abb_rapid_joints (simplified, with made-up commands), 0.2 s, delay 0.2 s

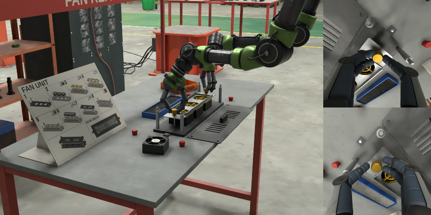R joints -12 12 76 -34 -65 -119, 578 -174 89, -1 1 -100, -75 66 1, 28, tips 0 -26 145, 12 21 146, -12 19 146. L joints -11 11 77 -31 -62 -124, 582 171 91, 0 -1 -100, 81 58 -1, 16, tips 0 20 145, 12 -14 145, -12 -13 145. Torso joints 836. Base. Camera -132 1616 647, 45 -83 -32, -88 -47 -1
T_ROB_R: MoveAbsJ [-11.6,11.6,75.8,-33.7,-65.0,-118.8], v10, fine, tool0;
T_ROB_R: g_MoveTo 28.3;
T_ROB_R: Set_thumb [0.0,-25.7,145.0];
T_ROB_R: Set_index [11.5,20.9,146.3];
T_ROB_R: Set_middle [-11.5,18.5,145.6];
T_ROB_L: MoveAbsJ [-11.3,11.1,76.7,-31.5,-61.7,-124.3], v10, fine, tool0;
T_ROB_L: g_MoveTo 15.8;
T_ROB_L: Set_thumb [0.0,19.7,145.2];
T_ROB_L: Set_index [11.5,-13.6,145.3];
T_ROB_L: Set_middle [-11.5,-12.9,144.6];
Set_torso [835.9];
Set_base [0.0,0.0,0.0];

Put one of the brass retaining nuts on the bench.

T_ROB_R: MoveAbsJ [-13.0,23.0,59.7,-37.6,-96.2,-70.4], v400, fine, tool0;
T_ROB_R: g_MoveTo 33.4;
T_ROB_R: Set_thumb [0.0,-25.6,145.5];
T_ROB_R: Set_index [11.5,24.8,146.5];
T_ROB_R: Set_middle [-11.5,25.3,147.0];
T_ROB_L: MoveAbsJ [-13.6,20.4,63.7,-39.3,-90.7,-79.4], v300, fine, tool0;
T_ROB_L: g_MoveTo 0.0;
T_ROB_L: Set_thumb [0.0,-5.1,133.2];
T_ROB_L: Set_index [11.5,1.4,138.8];
T_ROB_L: Set_middle [-11.5,0.3,138.9];
